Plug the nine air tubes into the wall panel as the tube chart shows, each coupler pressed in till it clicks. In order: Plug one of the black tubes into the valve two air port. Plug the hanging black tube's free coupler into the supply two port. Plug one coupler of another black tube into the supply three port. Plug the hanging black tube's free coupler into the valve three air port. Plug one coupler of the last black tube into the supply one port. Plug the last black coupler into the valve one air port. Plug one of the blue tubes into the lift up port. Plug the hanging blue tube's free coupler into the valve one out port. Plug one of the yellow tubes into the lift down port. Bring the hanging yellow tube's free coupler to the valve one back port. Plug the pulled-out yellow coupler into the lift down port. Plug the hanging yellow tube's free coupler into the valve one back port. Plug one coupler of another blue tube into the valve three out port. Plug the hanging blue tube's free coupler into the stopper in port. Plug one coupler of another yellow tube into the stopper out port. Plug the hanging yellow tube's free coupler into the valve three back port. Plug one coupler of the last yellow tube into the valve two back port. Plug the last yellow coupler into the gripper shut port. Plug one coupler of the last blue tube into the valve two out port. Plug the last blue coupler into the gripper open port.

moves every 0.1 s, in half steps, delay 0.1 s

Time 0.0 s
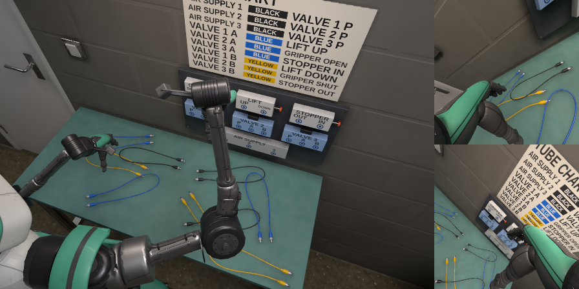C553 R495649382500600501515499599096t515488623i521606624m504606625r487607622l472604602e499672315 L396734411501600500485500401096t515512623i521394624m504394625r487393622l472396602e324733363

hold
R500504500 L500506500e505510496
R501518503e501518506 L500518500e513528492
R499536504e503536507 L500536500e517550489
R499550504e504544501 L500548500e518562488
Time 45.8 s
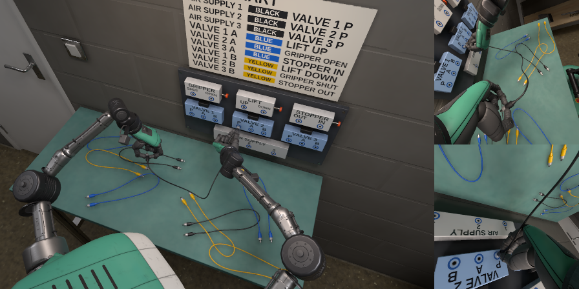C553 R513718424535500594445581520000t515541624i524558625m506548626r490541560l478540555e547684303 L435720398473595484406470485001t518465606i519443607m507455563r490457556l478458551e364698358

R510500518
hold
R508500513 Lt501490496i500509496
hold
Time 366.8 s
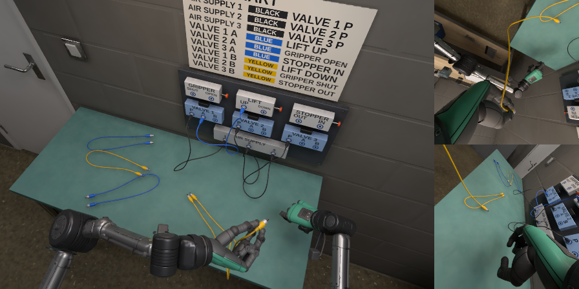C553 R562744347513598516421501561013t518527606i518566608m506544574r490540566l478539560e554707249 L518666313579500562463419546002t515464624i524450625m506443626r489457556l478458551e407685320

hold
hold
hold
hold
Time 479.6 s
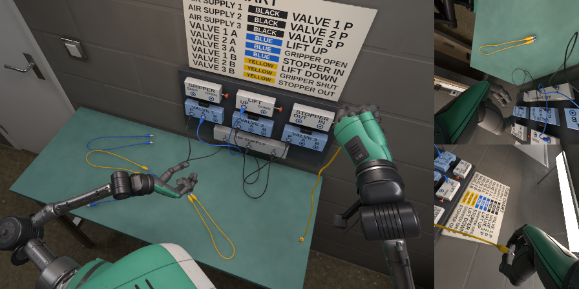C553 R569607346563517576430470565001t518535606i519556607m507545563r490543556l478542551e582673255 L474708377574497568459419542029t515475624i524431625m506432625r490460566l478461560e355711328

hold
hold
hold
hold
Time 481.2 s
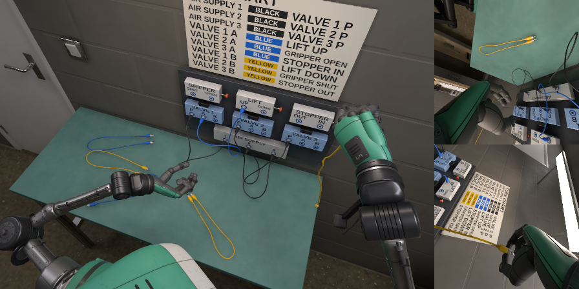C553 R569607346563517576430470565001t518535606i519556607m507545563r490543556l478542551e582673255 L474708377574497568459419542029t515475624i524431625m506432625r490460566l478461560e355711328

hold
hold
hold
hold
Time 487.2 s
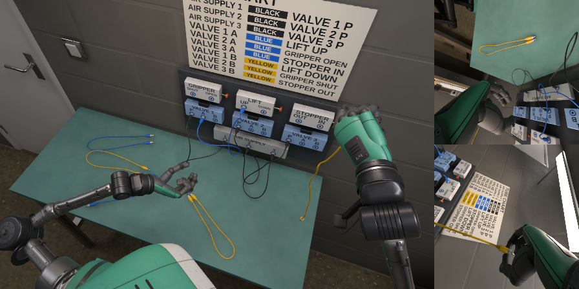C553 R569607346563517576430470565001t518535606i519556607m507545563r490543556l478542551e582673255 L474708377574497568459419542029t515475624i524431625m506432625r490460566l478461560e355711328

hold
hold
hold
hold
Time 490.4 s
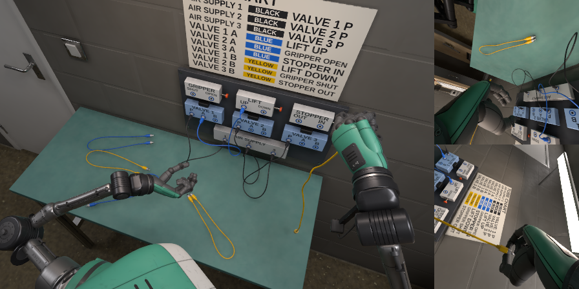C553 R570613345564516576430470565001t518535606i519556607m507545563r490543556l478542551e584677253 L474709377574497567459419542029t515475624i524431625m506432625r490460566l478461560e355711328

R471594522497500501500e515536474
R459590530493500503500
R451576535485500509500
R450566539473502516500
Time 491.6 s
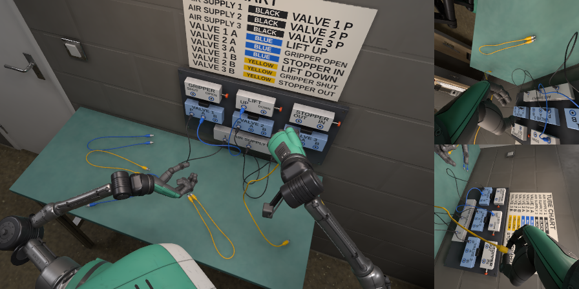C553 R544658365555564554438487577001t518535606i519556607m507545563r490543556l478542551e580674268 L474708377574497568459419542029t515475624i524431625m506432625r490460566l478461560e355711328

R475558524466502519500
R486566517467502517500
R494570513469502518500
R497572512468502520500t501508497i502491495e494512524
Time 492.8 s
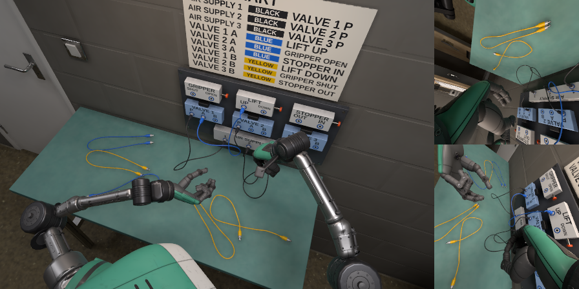C553 R536705374520597489439521577000t517540607i519552608m506543573r490540565l479539559e572684291 L491710371574498567459419542029t515475624i524431625m506432625r490460566l478461560e369716343

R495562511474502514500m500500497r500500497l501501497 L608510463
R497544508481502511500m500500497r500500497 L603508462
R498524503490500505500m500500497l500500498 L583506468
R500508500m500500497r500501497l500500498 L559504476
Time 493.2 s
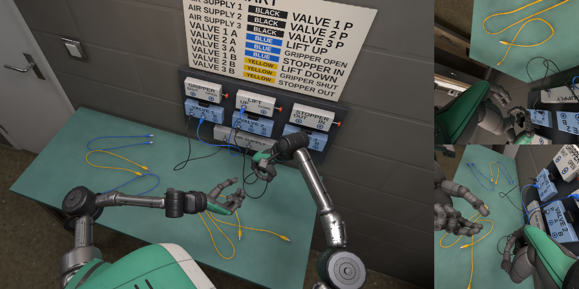C553 R534718376509595471438528573000t517541606i520551607m506543570r490540562l479540556e568689298 L512712364574497568459419542029t515475624i524431625m506432625r490460566l478461560e394719355

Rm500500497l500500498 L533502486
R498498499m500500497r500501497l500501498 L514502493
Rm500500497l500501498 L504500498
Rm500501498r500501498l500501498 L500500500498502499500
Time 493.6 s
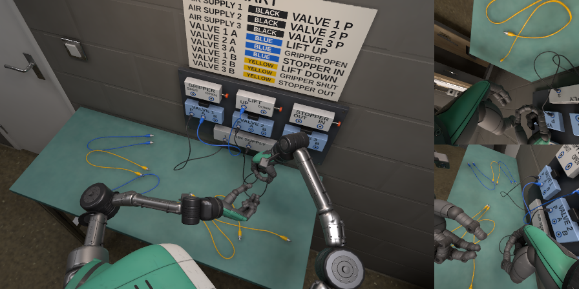C553 R534720376508594468437530572000t517541606i520551607m506544565r490541558l478540553e568690298 L523713360574497568459419542029t515475624i524431625m506432625r490460566l478461560e404720357

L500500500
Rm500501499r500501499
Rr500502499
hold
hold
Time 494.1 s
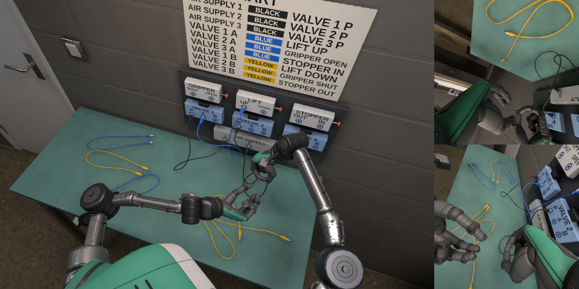C553 R534720376508594468437530572000t517541606i520551607m506545563r490543556l478541551e568690298 L523713360574497567459419543029t515475624i524431625m506432625r490460566l478461560e404720357

R497504493497510498500t501508496i501494496m500500501r500500501 L477496521
R493508486494522494500t501500498i500502498m500499505l500499501 L454494542
R488512482492530490500t500491501i498512500m500500506r500498505l501498506 L433492559
R485512479492532490500t500487501i498515501m500499506r500497509l501498508 L424488565
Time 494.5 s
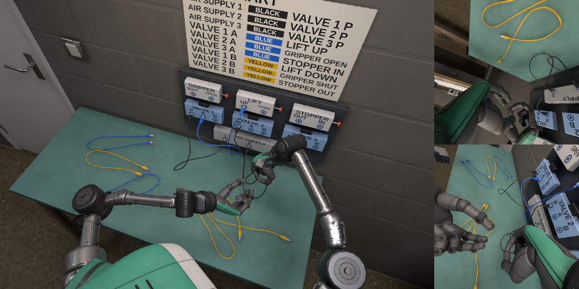C553 R533721374507593465446533577000t518540605i519552607m506544566r490543557l478541552e569689297 L517712366574498567459420543029t515475624i524431625m506432625r490460566l478461560e398720356

R485512479492534490500m500500503r500498507 L419488569
R488514478492536487500m500500502r500499505 L421490570
R488516478492536487500m500500505l500500501 L421490570503498499500
R488514478490534489500e501486496 L422490568
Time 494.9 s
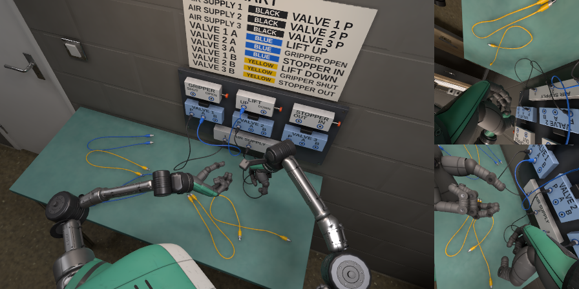C553 R530724369504590457470542586012t517528607i517566608m506544570r490540565l479539559e570688295 L500710381574497567459420543029t515475624i524431625m506432625r490460566l478461560e381718349

R486514477490534489500m500500503e497482493 L428492563
R486514477490534489500 L438492555
R488514478492534490500 L464496534
R488512478493536488500
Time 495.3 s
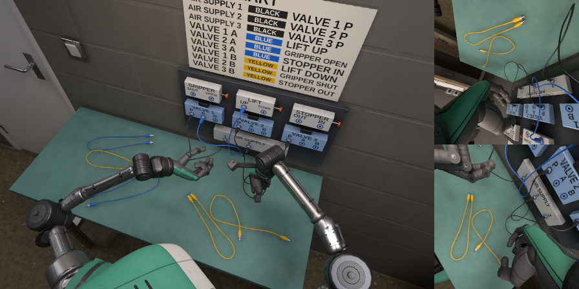C553 R528727365500587451493549587012t517528607i517566608m506544574r490540566l479539559e570685294 L487709392574497567458419542029t515475624i524431625m506432625r490460566l478461560e370717343

R489514476492536487500 L500498500
R488514478490534489500
R488514478490534489500
R488514478490534489500 L500500500
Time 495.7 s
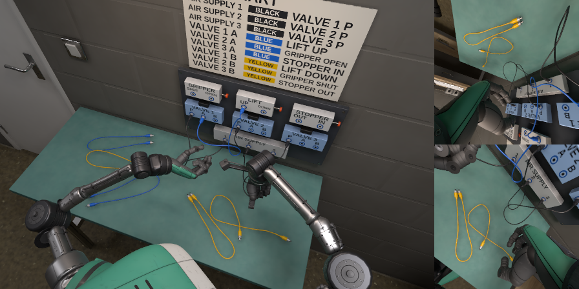C553 R524730359493584446522554581012t517528607i517566608m506544574r490540566l479539559e570684294 L485708394574497567458419542029t515475624i524431625m506432625r490460566l478461560e369717342

R488514478493534488500
R488516478496534488500e491488503
R490520482500534488500e497490498
R494526484508534488500e502492494
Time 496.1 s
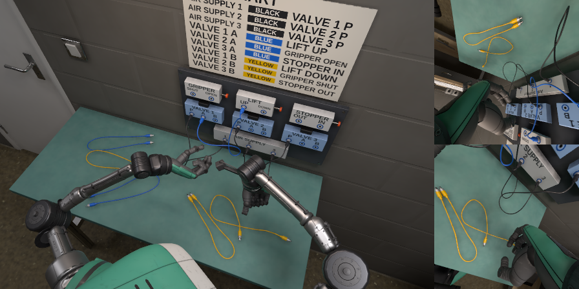C553 R522734355486583446547554570012t517528607i517566608m506544574r490540566l479539559e568682295 L486708394574497568458419542029t515475624i524431625m506432625r490460566l478461560e369717342

R494528487512532486500
R494530487514532485500
R494530487514532485500
R494532487514532485500
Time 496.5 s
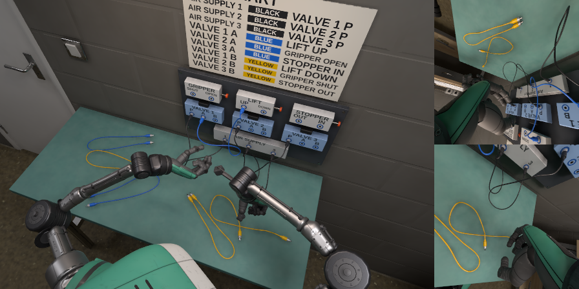C553 R520740352482589457567543560012t517528607i517566608m506544574r490540566l479539559e568681294 L486708394574497568458419541029t515475624i524431625m506432625r490460566l478461560e369717342

R494532487514530485500
R494530487514530485500
R494530487514532485500
R494530487515532484500
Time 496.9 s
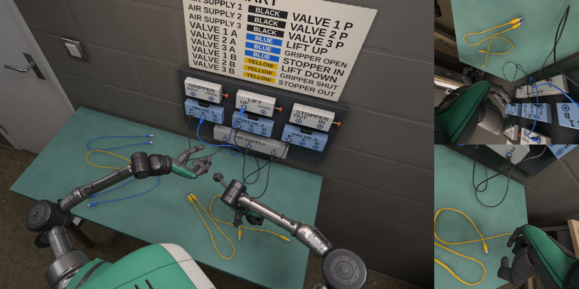C553 R519747350483594471584529546012t517528607i517566608m506544574r490540566l479539559e568680294 L486708394574497568458419541029t515475624i524431625m506432625r490460566l478461560e369717342

R494532487514532485500
R493532488514532485500e478498519
R493532488514532485500e475494520
R493530488514530485500
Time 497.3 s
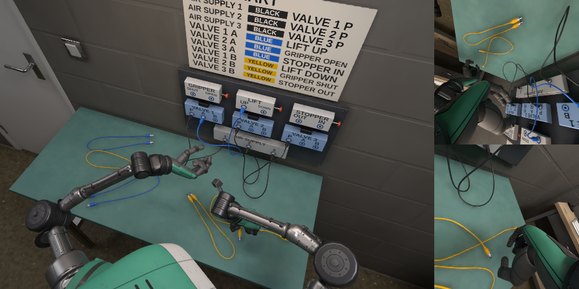C553 R517754348488598485595515527012t517528607i517566608m506544574r490540566l479539559e564680298 L486708394574497568458419541029t515475624i524431625m506432625r490460566l478461560e369717342

R493530488514532485500
R494532487514530485500
R495524490510524488500
R495516492508518491500
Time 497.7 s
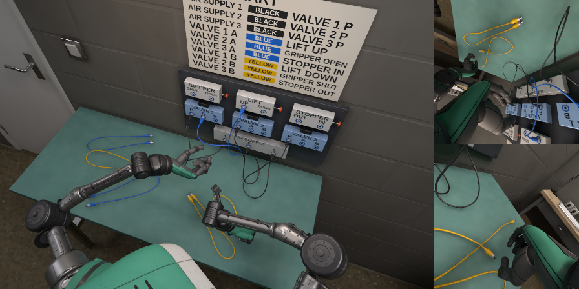C553 R516761346497600497600503506012t517528607i517566608m506544574r490540566l479539559e558681303 L486708394574497568458419542029t515475624i524431625m506432625r490460566l478461560e369717342

R498510496505510496500
R499504497501504498500
R498500499500502500500
hold
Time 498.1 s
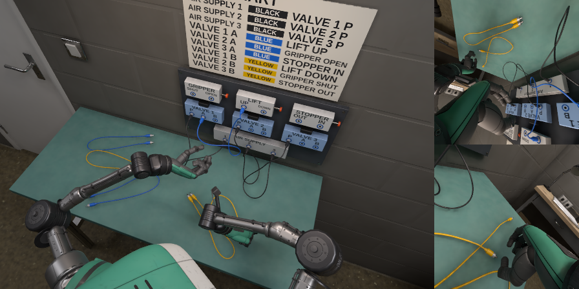C553 R516763345500600500600500499012t517528607i517566608m506544574r490540566l479539559e556682305 L486708394574497568458419541029t515475624i524431625m506432625r490460566l478461560e369717342

hold
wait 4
R502518504500502500500
R502538508501506498500
R502546511501508498500
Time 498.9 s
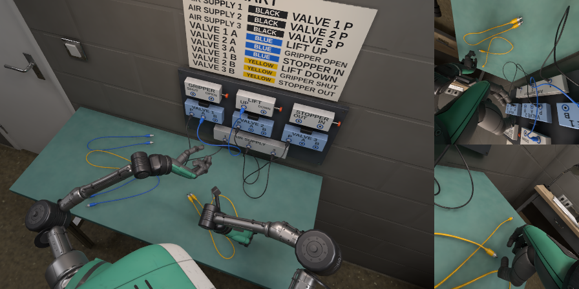C553 R516764346500600500600500498012t517528607i517566608m506544574r490540566l479539559e556683305 L485708394574496568458419541029t515475624i524431625m506432625r490460566l478461560e369717342

R502544511500506500500
R501536506500504500500
R499526502
R500522500e494506506
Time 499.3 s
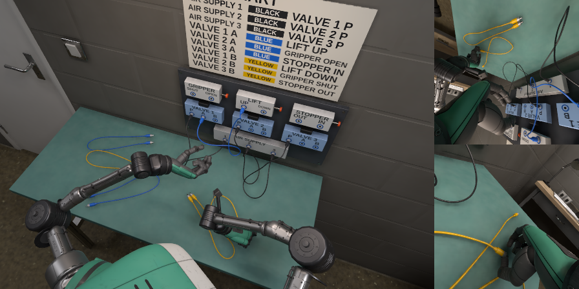C553 R516774348500600499600500494012t517528607i517566608m506544574r490540566l479539559e554688309 L486708394574497568458419542029t515475624i524431625m506432625r490460566l478461560e369717342

R500518500
hold
hold
R501504498t500499500
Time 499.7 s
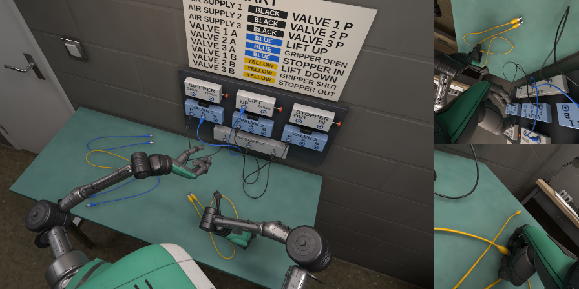C553 R516777348500600500600500493012t517528606i517566607m506544574r490540566l479539559e553690310 L486708394574496568458419541029t515475624i524431625m506432625r490460566l478461560e369717342

hold
Rt500503500i500497500
Rt500505500i500496500
hold
Ri500496501
Ri500496501
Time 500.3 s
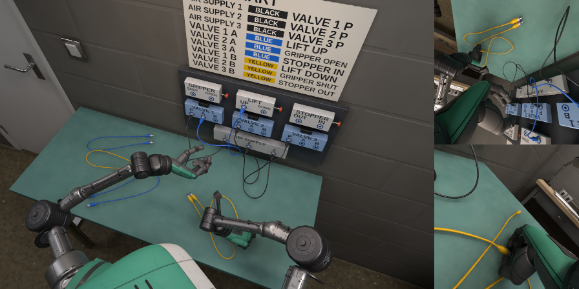C553 R516777348500600500600500494007t517532606i518563607m506544574r490540566l479539559e553690310 L485708394574497568458419541029t515475624i524431625m506432625r490460566l478461560e369717342

R500502500t500501501i500496501
Rt500502501i500496501
R498502499t500503500i500496500
Rt501500499i500499499
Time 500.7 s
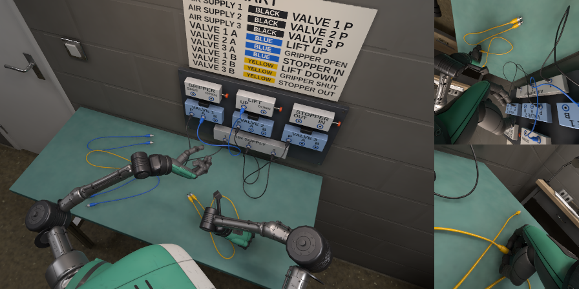C553 R517777348501600500600499493003t517533606i518559608m506544574r490540566l479539559e553690310 L486708394574496568458419541029t515475624i524431625m506432625r490460566l478461560e369717342

Rt501503498i501496498m500500498r500500498l500500499
Rt501507496i501493496m500500497r500500497l501500497
R500500500t501508496i501492496m500500497
R500496500t501509497m500500497r500500497l501501497
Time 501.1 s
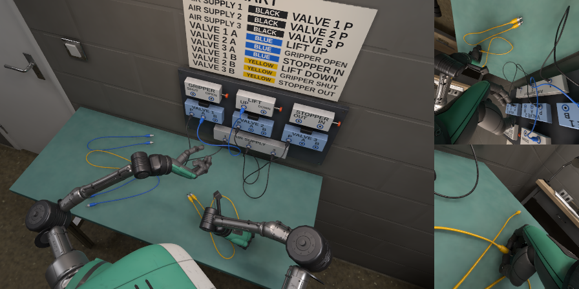C553 R516777348500600500600500493001t517534605i519558607m506544573r490540564l479539558e553690310 L486708394574497568458419541029t515475624i524431625m506432625r490460566l478461560e369717342

R500490500t501508497i501492497m500500497r500500497
R500476500m500500497l500500498
R498462499m500500497r500500497l500500498
R498442499
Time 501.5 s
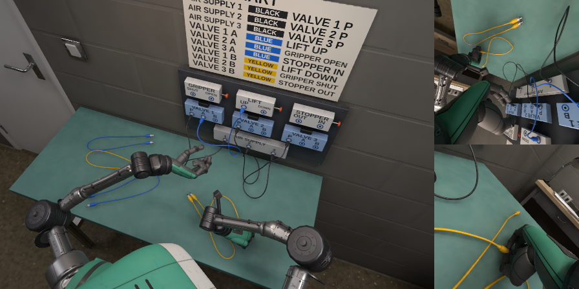C553 R516775348500600500600500494001t517535606i518557607m506544569r491540561l479540555e553689309 L486708394574497568458419542029t515475624i524431625m506432625r490460566l478461560e369717342

R500432500499498502500m500500497r500501497l500501498
R506444506498486503500e510470480
R510466511496474502500m500500497l500501498e512476482
R510476514495466504500m500501498r499501499e518484480
